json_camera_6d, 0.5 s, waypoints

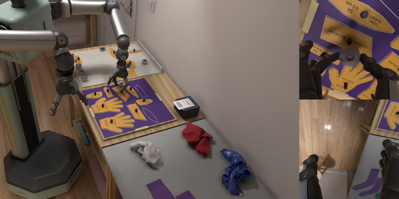R -356 28 1269, -10 77 64, 75 -36 56, 126, tips 0 -75 145, 23 74 147, 0 74 147, -23 74 147. L -187 -86 1842, -11 77 63, 83 42 -37, 37, tips 0 29 145, 23 -78 145, 0 -25 146, -23 -77 145. Base. Camera 1197, 10 -77 -63
{"right": {"position": [-0.356, 0.028, 1.269], "rotation": [-0.655, -0.532, 0.537, 0.749, -0.362, 0.555], "gripper": 0.126, "thumb": [0.000, -0.075, 0.145], "index": [0.023, 0.074, 0.147], "middle": [0.000, 0.074, 0.147], "ring": [-0.023, 0.074, 0.147]}, "left": {"position": [-0.187, -0.086, 1.842], "rotation": [0.553, -0.482, 0.680, 0.826, 0.421, -0.374], "gripper": 0.037, "thumb": [0.000, 0.029, 0.145], "index": [0.023, -0.078, 0.145], "middle": [0.000, -0.025, 0.146], "ring": [-0.023, -0.077, 0.145]}, "base": [0.000, 0.000, 0.000]}

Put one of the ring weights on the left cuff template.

{"right": {"position": [-0.356, 0.028, 1.269], "rotation": [-0.655, -0.532, 0.537, 0.749, -0.361, 0.556], "gripper": 0.126, "thumb": [0.000, -0.075, 0.145], "index": [0.023, 0.074, 0.147], "middle": [0.000, 0.074, 0.147], "ring": [-0.023, 0.074, 0.147]}, "left": {"position": [-0.184, -0.088, 1.849], "rotation": [0.553, -0.482, 0.679, 0.826, 0.421, -0.374], "gripper": 0.022, "thumb": [0.000, 0.016, 0.141], "index": [0.023, -0.078, 0.145], "middle": [0.000, -0.005, 0.139], "ring": [-0.023, -0.077, 0.146]}, "base": [0.000, 0.000, 0.000]}
